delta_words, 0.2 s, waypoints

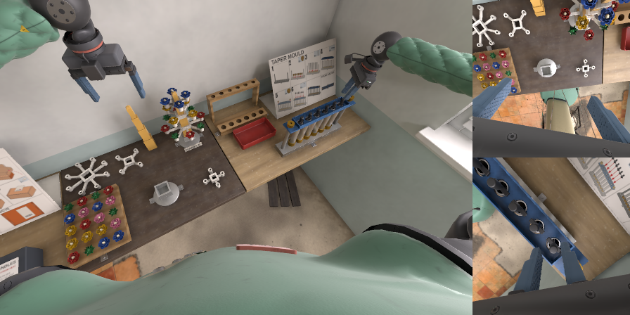R 467 593 680, -19 98 1, 2 -1 100, 28. L -312 370 422, 0 100 0, 99 0 12, 110. Base. Camera 841, 0 85 52, 100 0 0

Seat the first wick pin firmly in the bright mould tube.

R left 27 up 31 near 15 tipright 2 L right 0 B500500500
